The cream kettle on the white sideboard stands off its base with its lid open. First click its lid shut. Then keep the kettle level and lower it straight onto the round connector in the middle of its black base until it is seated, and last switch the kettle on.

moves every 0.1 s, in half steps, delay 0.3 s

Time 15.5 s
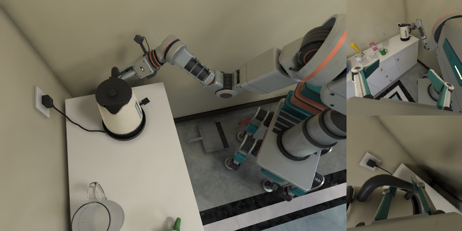C565 R454672367418556490522547585047e572691376 L670597258419552527547530583144e750631199

R502512498488498500500
R502518500
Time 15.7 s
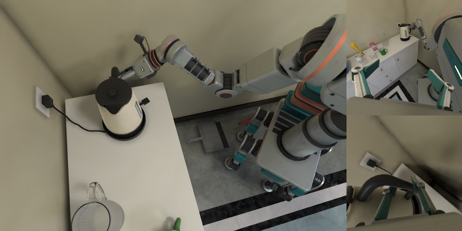C565 R454672367418556490522547585047e571691376 L670597258419552527547530583144e750631199

R502516498e512508496
R504512498490500500500e510508494
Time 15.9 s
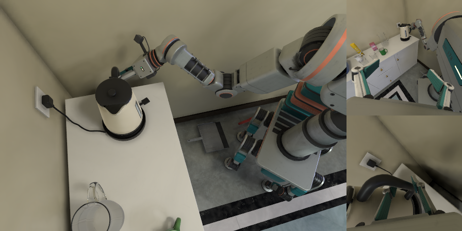C565 R454673367418556490522547585047e572691376 L670597258419552527547530583144e750631199

R504510498e510506494
Re506504496
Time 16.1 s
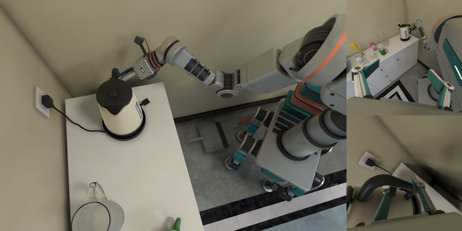C565 R454675367418556489521548585047e573692376 L670597258419552527547530583144e750631199

R502498500
hold
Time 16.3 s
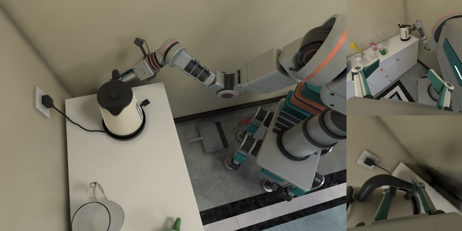C565 R454676367418556489521548585047e574692376 L670597258419552527547530583144e750631199

hold
R502500500500500500517
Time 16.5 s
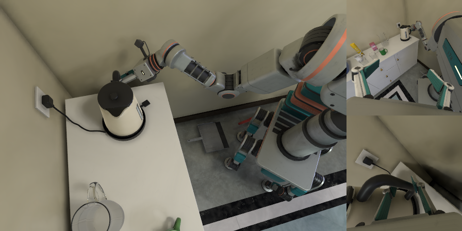C565 R454678367418556489521548585047e575693376 L670597258419552527547530583144e750631199

hold
hold
